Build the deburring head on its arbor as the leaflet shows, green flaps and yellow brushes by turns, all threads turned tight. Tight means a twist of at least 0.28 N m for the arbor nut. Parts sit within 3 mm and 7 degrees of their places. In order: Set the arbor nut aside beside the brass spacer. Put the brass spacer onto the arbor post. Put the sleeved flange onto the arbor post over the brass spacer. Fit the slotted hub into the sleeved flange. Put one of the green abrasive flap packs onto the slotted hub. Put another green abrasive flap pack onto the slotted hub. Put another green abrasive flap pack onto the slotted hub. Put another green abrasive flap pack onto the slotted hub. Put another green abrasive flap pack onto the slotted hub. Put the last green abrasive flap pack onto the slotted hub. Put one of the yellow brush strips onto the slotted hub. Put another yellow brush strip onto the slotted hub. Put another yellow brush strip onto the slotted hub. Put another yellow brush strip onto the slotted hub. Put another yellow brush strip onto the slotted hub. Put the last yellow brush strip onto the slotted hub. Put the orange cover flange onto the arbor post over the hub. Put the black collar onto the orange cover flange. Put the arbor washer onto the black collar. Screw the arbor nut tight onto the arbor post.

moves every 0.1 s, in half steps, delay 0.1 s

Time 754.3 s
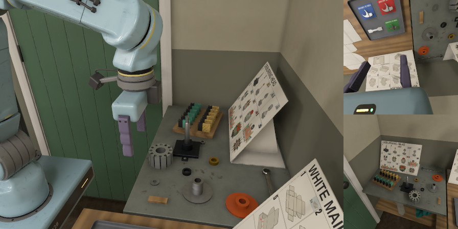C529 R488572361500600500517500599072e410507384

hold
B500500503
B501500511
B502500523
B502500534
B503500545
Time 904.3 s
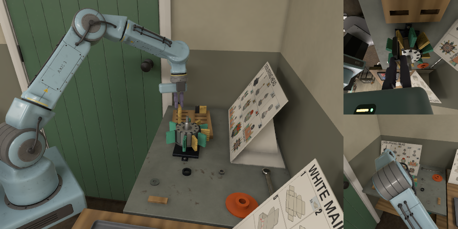C529 R510617474502597477600500507009e436537462

R494478392500584500500
R494486402500576500500
R493500417500564500500
R495518444499544502500
R499532469499524502500
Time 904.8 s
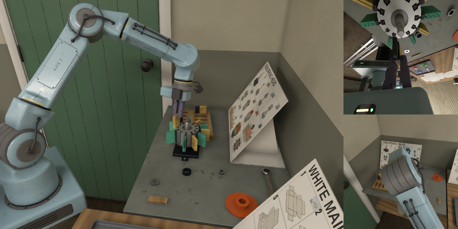C529 R508614448486597481582500442009e438533455

R501532488
R500520497500502500500
R500508500
R500504500
hold
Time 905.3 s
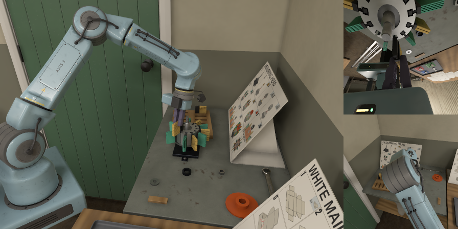C529 R508620446484597482577501437009e441535456

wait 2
R500502500
R498504499
R498506499
R500508500
R500508500
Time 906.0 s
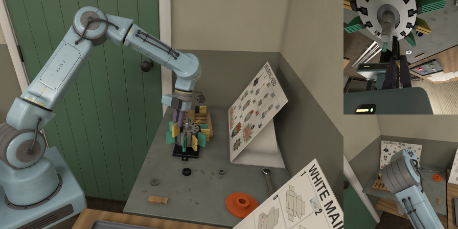C529 R508621446484597481577500437009e441535456

R500506500
hold
hold
hold
R500506500
R500516500
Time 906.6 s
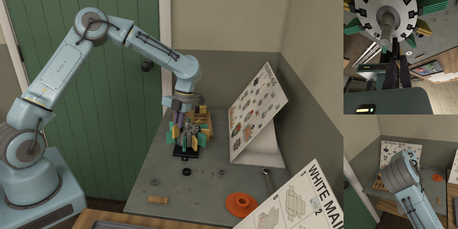C529 R508622446484597482577501437009e441536456

R500530500
R500542500
R500542500
R500534500
R499520502
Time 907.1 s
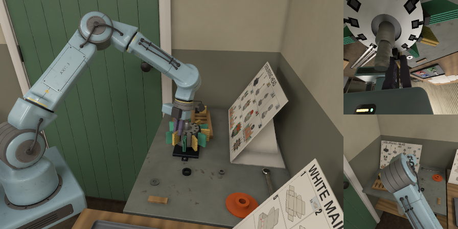C529 R508630446484597481577501437009e444540458

R499510502
R500504500
hold
hold
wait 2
R500500500500502500510
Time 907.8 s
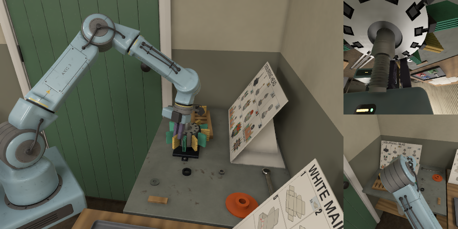C529 R508633446484597482577501437009e445541459

R500500500500502500506
hold
hold
hold
hold
